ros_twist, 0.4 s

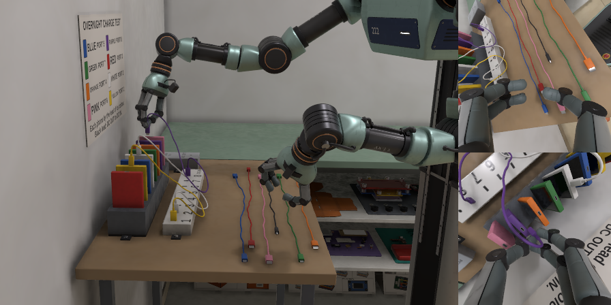R 701 -331 1071, 31 22 -93, 71 60 38, 0, tips 0 -5 144, 12 11 147, -12 -3 143. L 446 124 997, 14 -61 -78, -61 57 -55, 22, tips 0 20 129, 12 -19 131, -12 -19 130. Base. Camera 812 1148 1398, -23 -93 -27, -97 23 1

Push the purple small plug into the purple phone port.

right_twist: {linear: {x: -0.002, y: -0.003, z: -0.003}, angular: {x: -0.02, y: 0.00, z: -0.02}}
right_gripper: {position: 0.000}
right_thumb: {thumb_x: 0.000, thumb_y: 0.000, thumb_z: 0.000}
right_index: {index_x: 0.000, index_y: 0.000, index_z: 0.000}
right_middle: {middle_x: 0.000, middle_y: 0.000, middle_z: 0.000}
left_twist: {linear: {x: -0.001, y: 0.001, z: 0.001}, angular: {x: 0.00, y: 0.00, z: 0.00}}
left_gripper: {position: 0.022}
left_thumb: {thumb_x: 0.000, thumb_y: 0.000, thumb_z: 0.000}
left_index: {index_x: 0.000, index_y: 0.000, index_z: 0.000}
left_middle: {middle_x: 0.000, middle_y: 0.000, middle_z: 0.000}
cmd_vel: {linear: {x: 0.000, y: 0.000}, angular: {z: 0.000}}
